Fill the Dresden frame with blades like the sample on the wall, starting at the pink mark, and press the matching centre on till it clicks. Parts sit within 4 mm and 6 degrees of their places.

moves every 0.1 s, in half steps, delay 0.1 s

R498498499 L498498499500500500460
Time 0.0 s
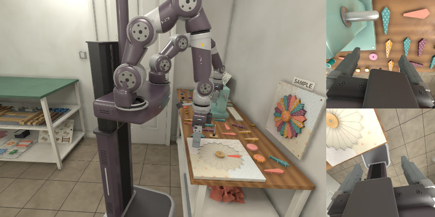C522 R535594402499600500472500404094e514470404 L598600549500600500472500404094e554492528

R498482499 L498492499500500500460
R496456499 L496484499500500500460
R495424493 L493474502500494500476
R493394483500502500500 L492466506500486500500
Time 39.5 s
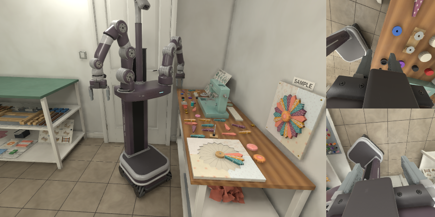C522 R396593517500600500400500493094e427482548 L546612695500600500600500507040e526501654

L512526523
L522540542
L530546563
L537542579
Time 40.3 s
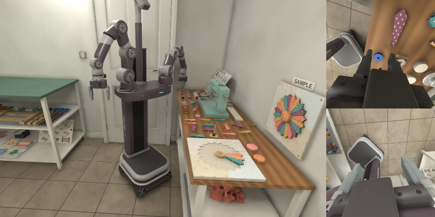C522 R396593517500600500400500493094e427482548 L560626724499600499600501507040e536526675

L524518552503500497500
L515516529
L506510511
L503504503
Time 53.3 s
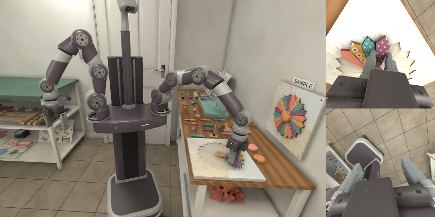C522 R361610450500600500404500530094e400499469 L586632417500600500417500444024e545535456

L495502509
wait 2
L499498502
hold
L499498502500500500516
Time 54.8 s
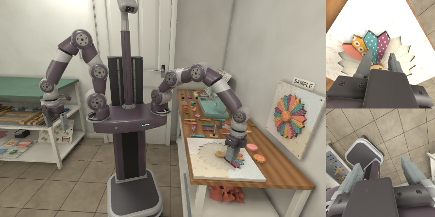C522 R361610450500600500404500530094e400499469 L584627420500600500419500442040e543530459

L456476573500482500500
L449486593500476500500
L447494605502472501500
L446498609502472501500
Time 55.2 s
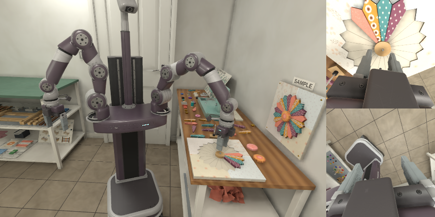C522 R361610450500600500404500530094e400499469 L574624439501600499430500429040e535518471

L447500613502472501500
L452500614502472501500
L455500617502470501500
L459500618503470503500
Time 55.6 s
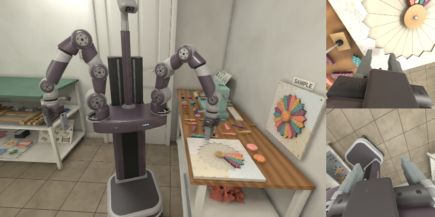C522 R361610450500600500404500530094e400499469 L563624468501600498450499414040e527511485

L463500616503472503500
L468500617503472500500
L472500618503472500500e481486550
Re496498499 L473500620504472501500e491488547
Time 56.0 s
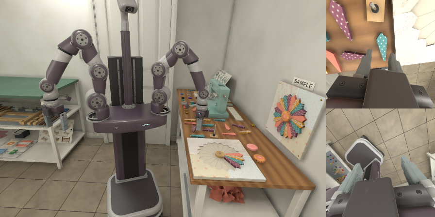C522 R361610450500600500404500530094e400499469 L557624490501600498466499406040e521507497

L479500619504470501500
L483504618502472501500
L487510613503474500500
L490516592504478501500
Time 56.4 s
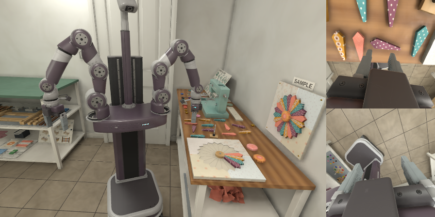C522 R361610450500600500404500530094e400499469 L553626518501600498489498401040e521507507

L494520569504484501500
L499518541504490501500
L500512518
L500506506
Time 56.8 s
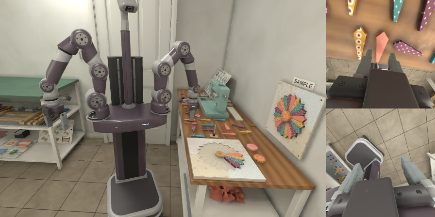C522 R361610450500600500404500530094e400499469 L553629526500600500495500400040e524509513

hold
hold
hold
hold
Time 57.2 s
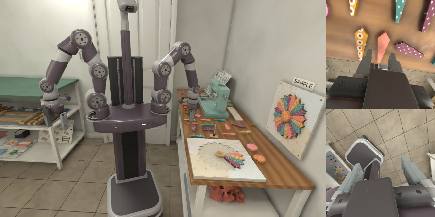C522 R361610450500600500404500530094e400499469 L553629526500600500495500400040e525510513

hold
L500500497
hold
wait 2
L501520498
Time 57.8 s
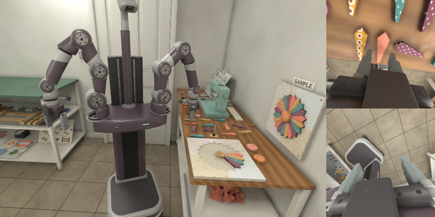C522 R361610450500600500404500530094e400499469 L553630526500600500495500400040e525510513

L503538497
L501534498
L500522500500502500500
L500508500
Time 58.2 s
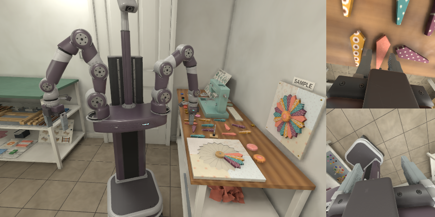C522 R361610450500600500404500530094e400499469 L553637526500600500494500400040e530514516

hold
hold
L500500497500500500479
hold
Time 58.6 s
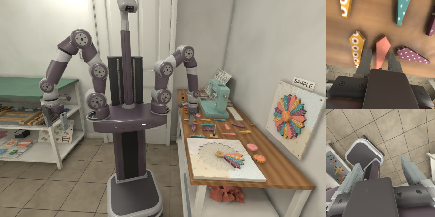C522 R361610450500600500404500530094e400499469 L553637526500600500494500400026e531514516

hold
L500498500
L500492500
L500480500500500500493
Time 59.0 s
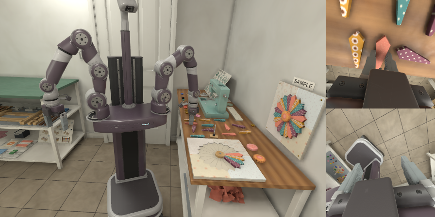C522 R361610450500600500404500530094e400499469 L553636526500600500494500400024e530514515

L499466492500502500504
L500454479500506500500
L501454456499512502500
L503460429499520502500
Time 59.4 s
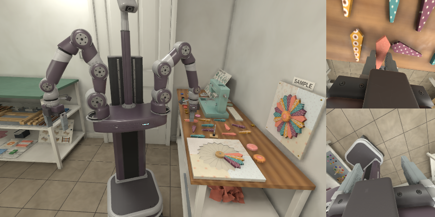C522 R361610450500600500404500530094e400499469 L553628521500600500490500401024e523508510

L504474403500530500500
L509490386497536500500
L514498377497538500500
L516500374497538500500
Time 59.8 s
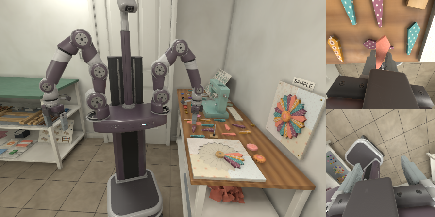C522 R361610450500600500404500530094e400499469 L555624497500600502465502406024e521506499

L522500374496538499500
L525500373494538500500
L526500377496538502500
L531500379497538500500
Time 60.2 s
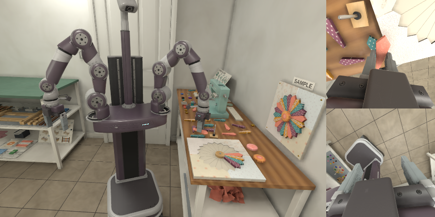C522 R361610450500600500404500530094e400499469 L560624470500600501440501420024e525509486

L536500378497538500500
L539500378497540500500
L543500379497540500500
L545500380496538499500
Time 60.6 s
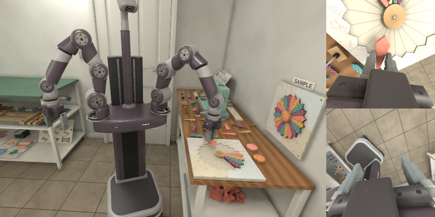C522 R361610450500600500404500530094e400499469 L568624444500600501419500441024e532515472

L548504386496538499500
L551508388498538499500
L547514403498532499500
L538518425498524499500
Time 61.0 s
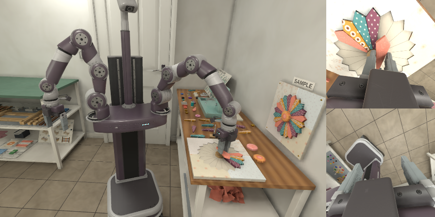C522 R361610450500600500404500530094e400499469 L579626418500600501406500467024e539526459

L526518451496516499500
L514514478496510499500
L504508493498504499500
hold
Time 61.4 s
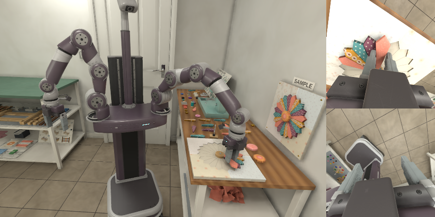C522 R361610450500600500404500530094e400499469 L582629413500600499404500473024e542532455

L500500500
hold
hold
hold
hold
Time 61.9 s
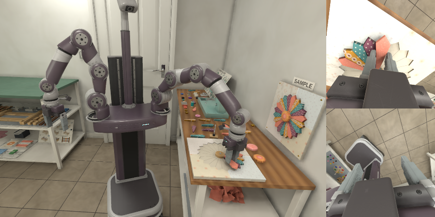C522 R361610450500600500404500530094e400499469 L582629413500600500404500473024e542532454

L497498503
hold
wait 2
L497506503
L498514506500502500500
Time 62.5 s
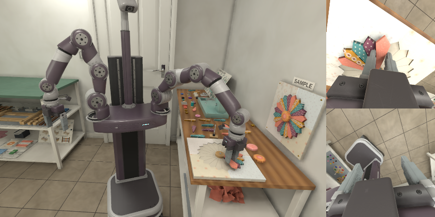C522 R361610450500600500404500530094e400499469 L581630413500600500404500473024e542532454

L498514506
L498508509
L497504510
L497500510
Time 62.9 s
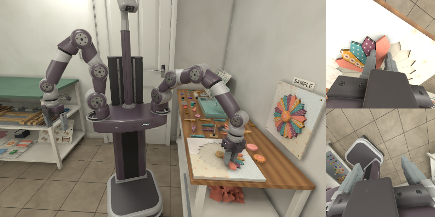C522 R361610450500600500404500530094e400499469 L581632415500600500404500473024e542533455

hold
hold
hold
L499500502500500500516
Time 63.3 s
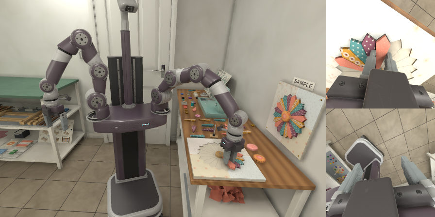C522 R361610450500600500404500530094e400499469 L581632415500600500404500473024e542532455

hold
hold
hold
L500494500
L500486500
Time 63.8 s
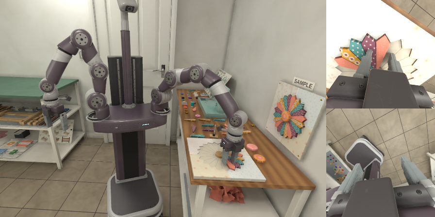C522 R361610450500600500404500530094e400499469 L581632415500600500404500473040e542532455

L496476507500498500500
L489470519500494500500
L479468540500488500500
L467474566500482500500
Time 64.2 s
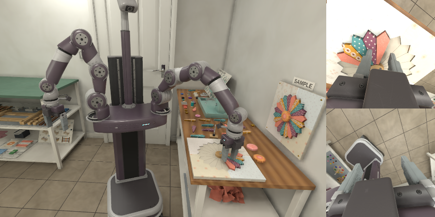C522 R361610450500600500404500530094e400499469 L579627420500600500405500469040e540526459

L460482589500478500500
L454490608500472500500
L455496617502468501500
L459500621502468501500
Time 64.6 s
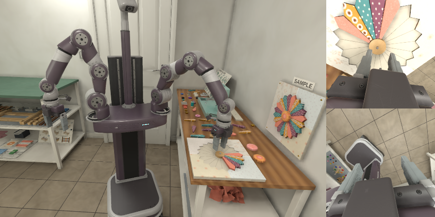C522 R361610450500600500404500530094e400499469 L570624442501600499413500450040e533516472

L468500623502470501500
L475498624502470501500
L482500625502468501500
L489500626503468503500
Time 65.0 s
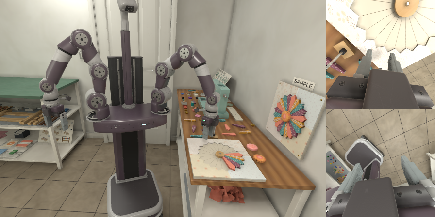C522 R361610450500600500404500530094e400499469 L565624466501600498425499433040e528510487

L497500626503468503500
L505500626503468500500
L512500627503468500500
L521500626504470501500
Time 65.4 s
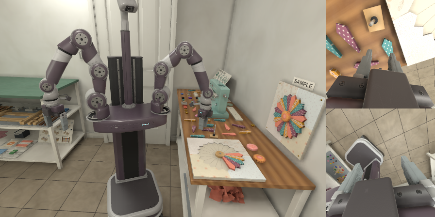C522 R361610450500600500404500530094e400499469 L565625494500600498444499417040e528509499

L529500623504470501500
L535500622503468500500
L540502619503468500500
L545508616504470501500
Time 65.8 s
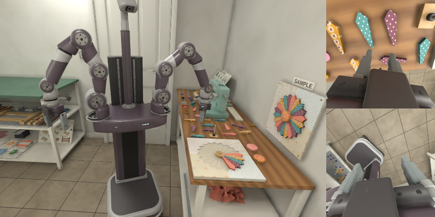C522 R361610450500600500404500530094e400499469 L573625524500600498468498405040e533512512

L544514599504474501500
L537520574503478500500
L525520551504486498500
L513516527504494498500
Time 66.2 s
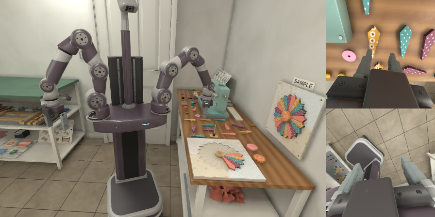C522 R361610450500600500404500530094e400499469 L581629541500600499483499401040e541518522

L506508508501498498500
L502502501
hold
hold
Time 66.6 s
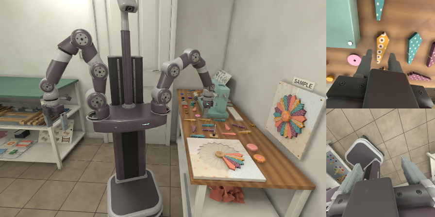C522 R361610450500600500404500530094e400499469 L582630542500600499484500401040e542520522

hold
hold
hold
L501498496
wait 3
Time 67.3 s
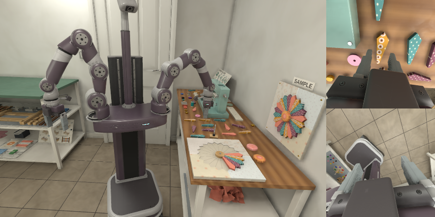C522 R361610450500600500404500530094e400499469 L582630542500600500484500401040e542520522

L500518500
L500534500502498501500
L500532500
L500520497
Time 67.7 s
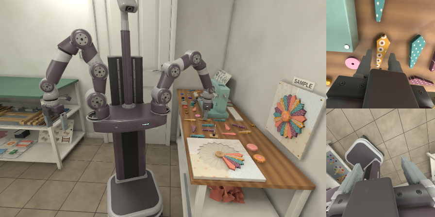C522 R361610450500600500404500530094e400499469 L582636542499600500485500401040e544523523

L498508499
L498500499
hold
hold
L498498499500500500479
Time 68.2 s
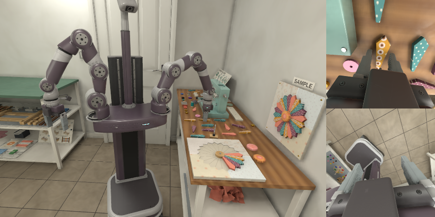C522 R361610450500600500404500530094e400499469 L582637542500600500485500401040e545524524

hold
hold
hold
hold
L500486500501500498493
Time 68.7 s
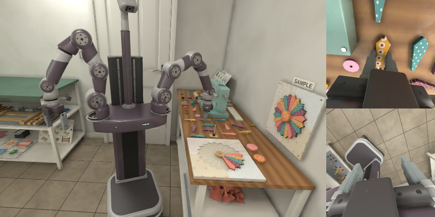C522 R361610450500600500404500530094e400499469 L582637542499600500485500401024e545524524

L500472497501500498504
L492458485500504500500
L482450472499510502500
L469456447499518502500
